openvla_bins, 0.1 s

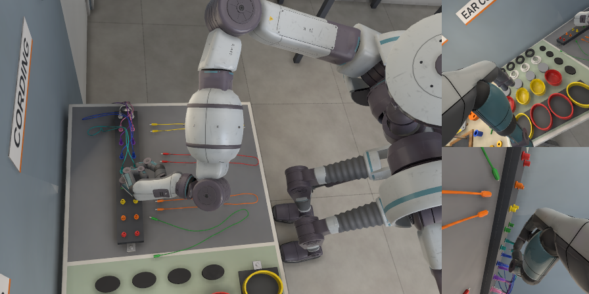R -241 49 1077, -56 -57 60, -83 40 -38, 0, tips 24 47 133, 27 68 135, 9 56 79. L 217 433 757, -19 45 87, 98 -1 22, 119, tips 21 14 152, 30 -130 154, 6 -130 154. Base. Camera 1068, 19 -45 -87

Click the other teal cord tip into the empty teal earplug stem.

128 128 128 128 128 128 0 128 128 128 128 128 128 128 128 129 128 128 128 128 128 128 255 128 128 128 128 128 128 128 128 128 128 128 128
